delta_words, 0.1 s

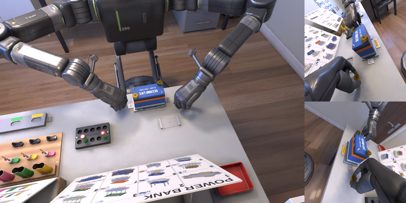R -158 641 437, 0 100 0, 99 0 -16, 5, tips 16 33 124, 15 63 125, 6 45 63, -10 43 56, -22 42 51. L 103 644 437, 0 100 0, 86 0 51, 7, tips 15 -31 124, 15 -62 125, 6 -45 63, -10 -43 56, -22 -42 50. Base. Camera 669, -3 82 58, 100 3 0

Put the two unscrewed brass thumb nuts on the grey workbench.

R down 11 tipaway 0 close 5t501513496i502486496m500500500r500500500l500500500 L down 10 tipaway 0 close 7t500490497i501509497m500500500r500500501l500500500 B500500500
